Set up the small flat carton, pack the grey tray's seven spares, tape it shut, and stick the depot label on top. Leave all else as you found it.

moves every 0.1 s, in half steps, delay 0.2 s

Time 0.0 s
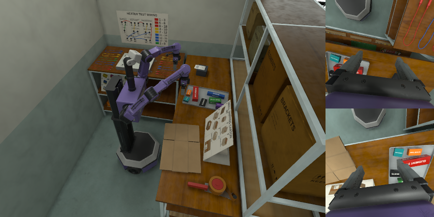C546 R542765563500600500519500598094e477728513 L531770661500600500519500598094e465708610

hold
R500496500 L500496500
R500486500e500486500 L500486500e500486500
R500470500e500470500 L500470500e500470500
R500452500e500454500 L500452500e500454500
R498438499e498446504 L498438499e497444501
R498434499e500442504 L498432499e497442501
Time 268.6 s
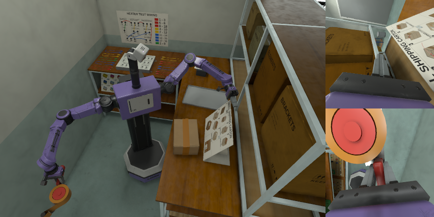C546 R335793376503598483401500486026e328742470 L622728479511528405500596528000e556704587

L503502503 B500499549
R503492503 B500499556
R503492503 L500500509 B500499563
B500499570
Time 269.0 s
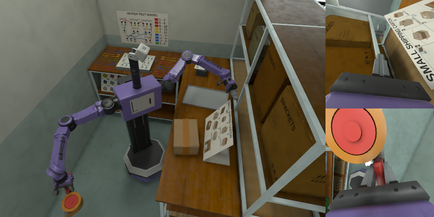C546 R356794363504599484404500473026e337742457 L629729500523529407497596529000e550704599

B500499576
L501500503 B500499580
R504496502 L500500504500498500500 B500499583
B500499586
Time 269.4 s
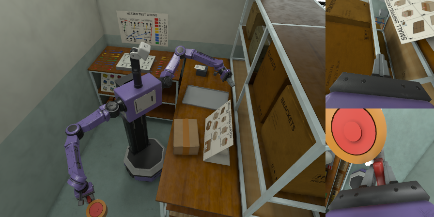C546 R393794349507599485411500454026e355742438 L633729538541529413491596527000e537704618

B500499589
B501499590
L501500503 B501499589
B501499588
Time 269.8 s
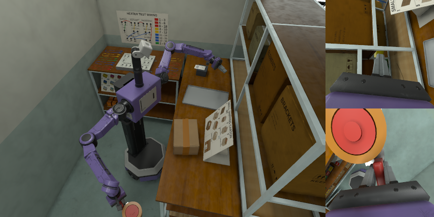C546 R441794343511599488425500434026e382742420 L628729584561529426485596524000e516704638

B500499587
B500499584
B501499580
B501499574
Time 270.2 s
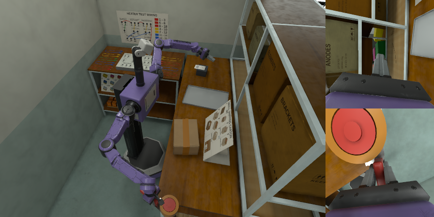C546 R490794349513599491443500418026e414742408 L612729628577529443479596520000e490704653

B501499569
L501500498 B501499563
R496496498 B501499556
B501499548
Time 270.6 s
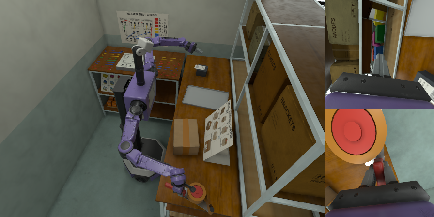C546 R528794362515599493461500408026e442742405 L591729661587529460476596515000e465704660

B500499540
R496496498 B500499531
L501498498 B500499522
L501498498500502500500 B501498512
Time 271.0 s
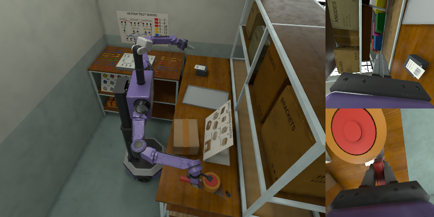C546 R550794374516599495473500404026e461742406 L574729679592529472474596512000e448704662

R496496498 L503500497
hold
hold
hold
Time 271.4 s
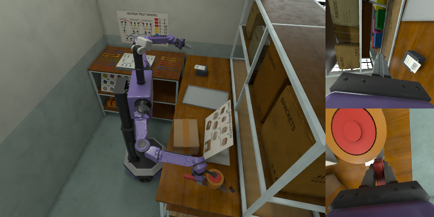C546 R555794377516599496476500403026e467742407 L570729682592529474473596511000e443704662

hold
R502500501 L502516510499498497524 B500500500
R504506500 L506536520499496493500
R510516498 L512570538498492488500
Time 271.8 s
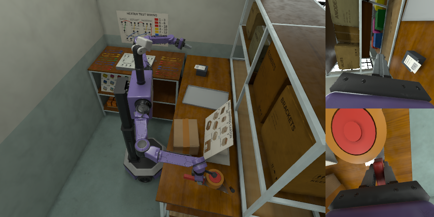C546 R555794377516599496476500403026e467742407 L570729682592529474473596511000e443704662

R514524497499498497500 L518600554497490486500
R516530498 L525622563497490486500
R519532497 L530634567498490488500
R519534495 L531640568e549592539
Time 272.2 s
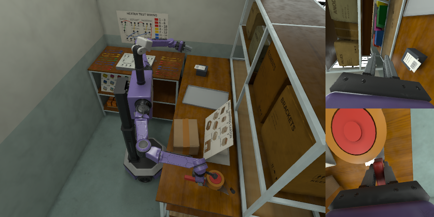C546 R557797377516599496477500403026e468742407 L572739688595523478479597509024e444712666

R518536495501498498500 L531642568500496500500e563580532
R518536495 L531642568501502507500e575572524
R518534495 L530642567502504512500
R518530495499498497500 L525632563503506514500
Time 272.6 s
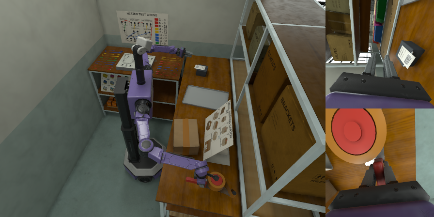C546 R559803376516599496478500403026e472743408 L577760698596519480482598508024e450727673

R515528496 L520614554502506516500
R510534498 L512578538
R503542499
R500542500
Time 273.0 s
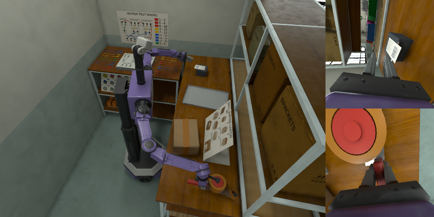C546 R562808375516599496479500402026e475745408 L581780708594526477475596510024e463738675

R498534499
R500520500
hold
R499502502
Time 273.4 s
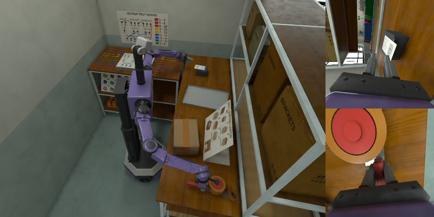C546 R562815375516599496479500402026e477746409 L582783709593528477473596510024e466742675

hold
hold
hold
R500500500501500503520 L504536502
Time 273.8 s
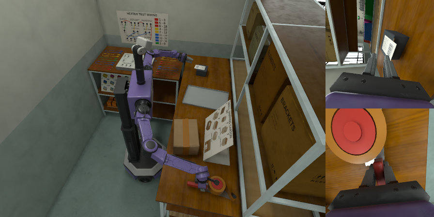C546 R562816375517598496478500402026e477746409 L582784709593528477473596510024e466742675

R500498500 L510568502
R500486500 L522590501
R500470500499500502500 L532584496
R500450500 L543562492
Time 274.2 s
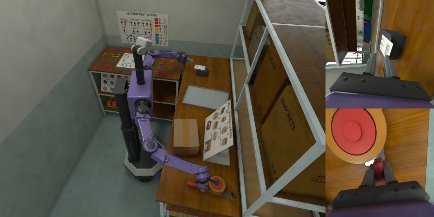C546 R562816375517599497479500402026e477747409 L582789709593528477473596510024e467743675

R499434502 L547538488
R500430500 L547518488
R500434500 L540506489
R500454500 L527502492
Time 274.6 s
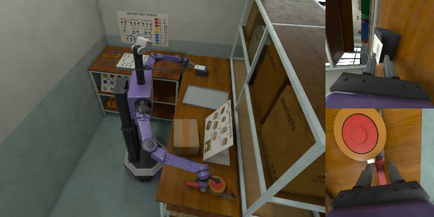C546 R562809375516599496479500402046e476745409 L589799708593528476474596510024e475751674

R500472500
L504498500500498500500
hold
hold
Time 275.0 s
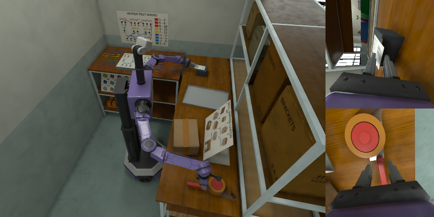C546 R562801375516599496479500402046e476744408 L593799707593528477473596510024e479754672

hold
hold
hold
R500502500 L500500500
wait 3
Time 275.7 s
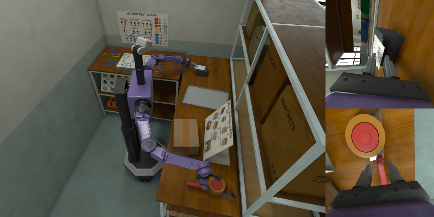C546 R562801375516599496479500402046e476744408 L593799707593528477473596510024e479754673

hold
L501500498500502500476
hold
L502500496
L499504497
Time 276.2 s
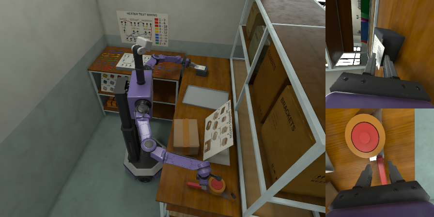C546 R562801375516599496479500402046e476744408 L593799707593528477473596510009e479754672

L494506499
L491500500
L490498502
hold
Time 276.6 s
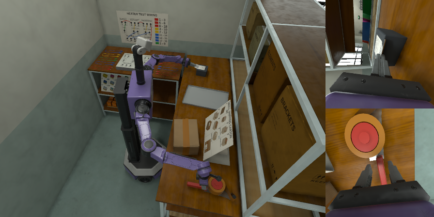C546 R562801375516599496479500402046e476744408 L593798707594526477475596509000e479754672

R498498499
hold
hold
L498500499
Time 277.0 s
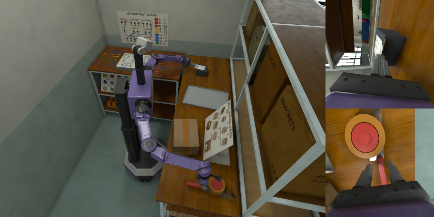C546 R563801375516599496479500402046e476744408 L593798707593528477474596510000e478753673

R500500500500500500460 L500500500
R500502500500500500460 L493492501
R498500499500500500460 L482480505
L469460511
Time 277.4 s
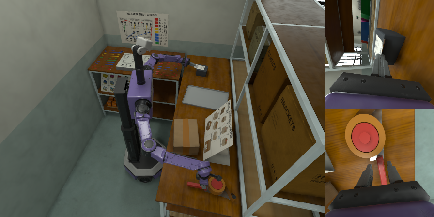C546 R563801375516599496479500402026e476744408 L592797707593528476473596510000e478753673

L459442515
L458424517
R501500503500502500500 L460416511502504501500
R500496515503512499500 L471412492504510502500
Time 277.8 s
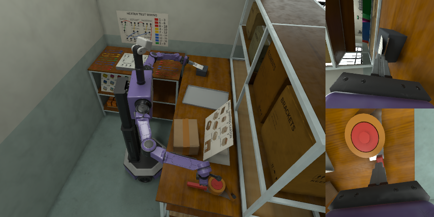C546 R562801375516599496479500402000e476744408 L588791709593528477473596510000e474749674

R498490530504524500500 L478414464507520503500
R495482541509536500500 L482426425508530506500
R495480552511544500500 L481438389510536507500e463458499
R493478556511548500500 L479456362509538508500e460454498
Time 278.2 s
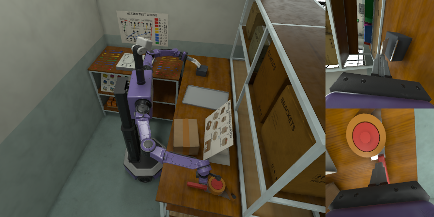C546 R562800378516599496472501404000e475744408 L583778707591530472473595514000e467742675

R494478559510550502500 L478468349508536508500
R494478559510550502500 L477482342508534508500
R494478559511550500500 L478488340506530507500
R494478559511550500500 L475494341504528506500
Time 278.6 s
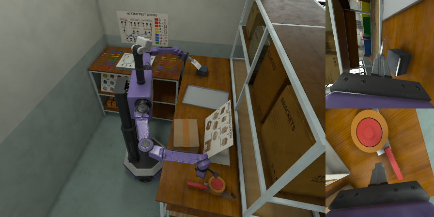C546 R561797386515599498449506414000e472742408 L580771687583535457473593524000e461736675

R493476560511550500500 L477496342502526505500e476474494
R493476560513550501500 L475498341500526504500e483478495
R493478560513550501500 L477500342499526506500e491482496
R494478559513550501500 L477502342499526506500e501490498
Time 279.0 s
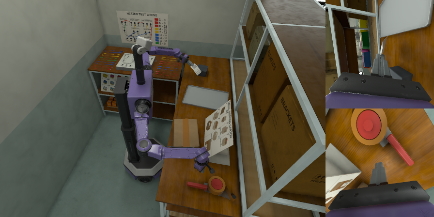C546 R560793395515599499428510432000e469742407 L577770663575539447474592530000e455731674

R496478559511550500500 L477502342498524504500e504496500
R496476559511550500500 L476504344498522504500e511498500
R495476561511550500500 L476502344497522503500e516504503
R494476559513550501500 L475504345497522503500e524516504
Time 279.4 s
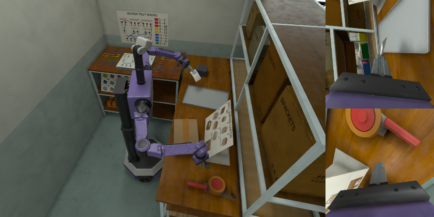C546 R559790404515599501412514454000e468742407 L573770638567541438475591533000e455729674

R494478559513550501500 L475504345495522502500e527532507
R494478559513550501500 L477504346495522502500e538546508
R494478559511550500500 L478504344495520502500e547552507
R494476559511550500500 L478504344495520502500e559556504
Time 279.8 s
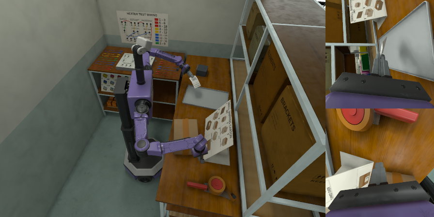C546 R559786414515599503403516480000e467741407 L570771614558541430478591534000e458731674

R496476559511550500500 L478502344493520501500
R496478559513550501500 L478502344494520499500
R496478559512550503500 L478502344492520499500
R494478559512550503500 L477502346492520499500e592568479
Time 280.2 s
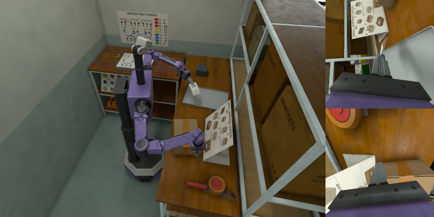C546 R558783423516599504402516508000e467741407 L567772590550539423480592534000e466739675

R493476560511550500500 L477502346491522500500
R494476559511550500500 L477502346491522500500
R494478559511550500500 L476502344492522499500
R496478559513550501500 L478502344490520498500e609556440
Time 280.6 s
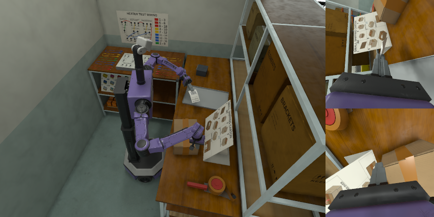C546 R557779432517598506407514535000e468741407 L563772566541535416484594532000e480750673

R496478559513550501500 L478502344490520498500e607556429
R496476559511550500500 L479502347490520498500e603556418
R494476559511550500500 L477502346488522497500e599552408
R494476559511550500500 L479502347489522495500e593548401
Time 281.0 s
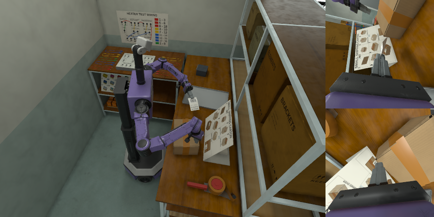C546 R556776441519598507420511559000e469740407 L560772542531531410488595528000e497759664

R494478559511550500500 L479502347489522495500e586546391
R496478559511550500500 L479500347489522495500e577544383
R496478559513550501500 L479498347487522494500e569540377
R495478557513550501500 L478496349487522494500e558538372
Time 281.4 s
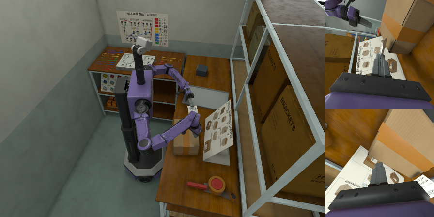C546 R555772450521598507439507579000e472740408 L557772518521524405493597523000e512767650

R496478555511548500500e528500506 L478496355487522494500e547534372
R495480546509540500500e526502505 L483496379489518495500e533528390
R496486535506530501500 L487498409491514496500e520522415
R498492521 L493500447e509514449
